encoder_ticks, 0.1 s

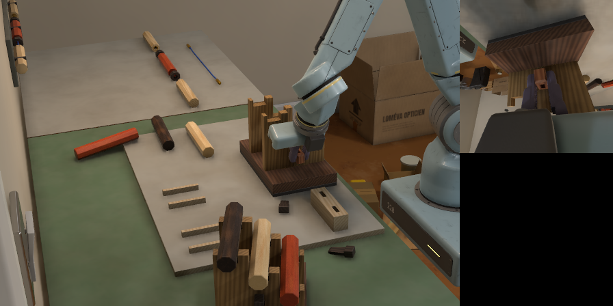R joints 17 15 28 132 -58 57 -62, 403 -34 81, 0 -42 -91, 100 0 0, 15. Torso joints 441. Camera 906 1202 751, -24 -86 -45, -96 29 -4
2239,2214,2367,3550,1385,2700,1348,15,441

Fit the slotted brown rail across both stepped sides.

2242,2213,2364,3551,1382,2697,1346,0,441
